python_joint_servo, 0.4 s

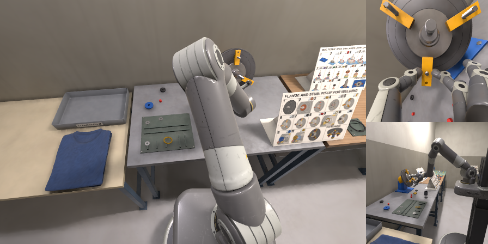R joints -28 49 -48 122 135 69 -7, 745 -82 1054, 92 6 -39, -30 -53 -79, 21, tips 0 -23 175, 30 95 176, 0 21 177, -30 95 177. Torso joints 835. Base. Head 0 54. Camera 13 157 1695, 59 0 -81, 0 -100 0
arm.servo_j([-0.490, 0.848, -0.830, 2.134, 2.362, 1.205, -0.119])
arm.gripper.move(0.021)
arm.move_thumb(0.000, -0.023, 0.175)
arm.move_index(0.030, 0.095, 0.176)
arm.move_middle(0.000, 0.021, 0.177)
arm.move_ring(-0.030, 0.095, 0.177)
torso.move(0.835)
base.move(0.000, 0.000, 0.000)
head.move(-0.001, 0.940)

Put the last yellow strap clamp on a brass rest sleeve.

arm.servo_j([-0.483, 0.865, -0.821, 2.105, 2.374, 1.192, -0.108])
arm.gripper.move(0.006)
arm.move_thumb(0.000, -0.015, 0.172)
arm.move_index(0.030, 0.094, 0.176)
arm.move_middle(0.000, 0.007, 0.172)
